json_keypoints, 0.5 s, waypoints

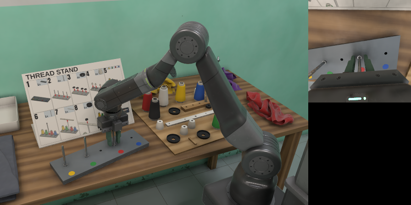R 453 374 39, 0 0 -100, 17 -99 0, 26. Base. Camera -488 649 777, 78 -37 -50, -41 -91 3
{"arm": {"points": [452.6, 373.6, 158.9, 448.9, 396.4, 38.9, 456.9, 350.9, 38.9]}, "base": [0.0, 0.0, 0.000]}

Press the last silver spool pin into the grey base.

{"arm": {"points": [453.8, 367.1, 273.9, 450.4, 391.2, 153.9, 458.6, 342.8, 153.9]}, "base": [0.1, 0.0, 0.000]}
